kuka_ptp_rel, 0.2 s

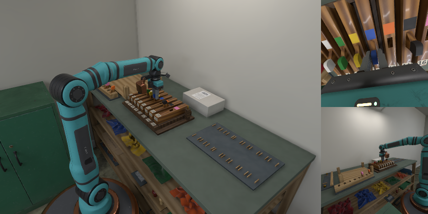R joints -20 -3 102 0 81 -163, 587 193 973, 0 0 -100, 6 -100 0, 19. Base. Camera -12 -847 1610, 45 73 -51, 85 -53 -1

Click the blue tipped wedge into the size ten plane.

PTP_REL {A1 0.17, A2 0.50, A3 -2.41, A4 0.00, A5 1.91, A6 -0.18}
